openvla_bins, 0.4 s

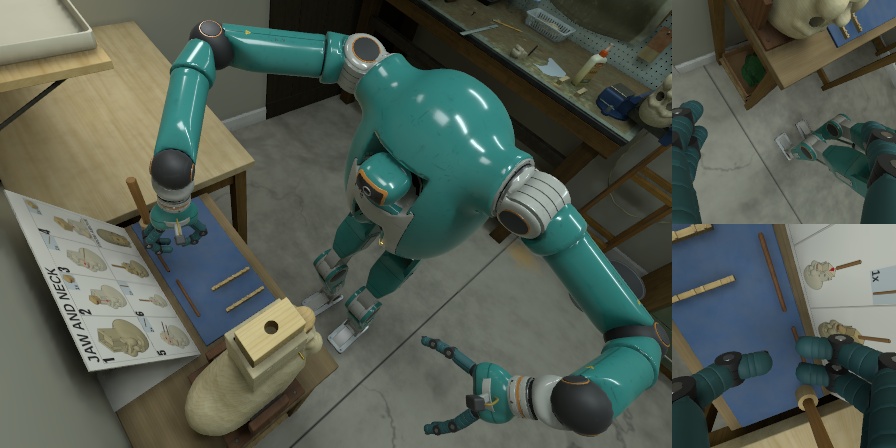R -363 51 796, -30 63 71, -85 16 -50, 17, tips 0 -17 130, 12 17 130, -12 16 131. L 178 297 650, -69 19 70, -1 -97 26, 126, tips 0 75 145, 12 -74 147, -12 -74 147. Base. Camera 1620, 20 -56 -80

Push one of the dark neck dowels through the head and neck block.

90 141 178 148 109 95 34 128 128 128 128 128 128 128 128 128 128 128 128 128 128 128 255 128 128 128 128 128 128 128 128 128 128 128 128
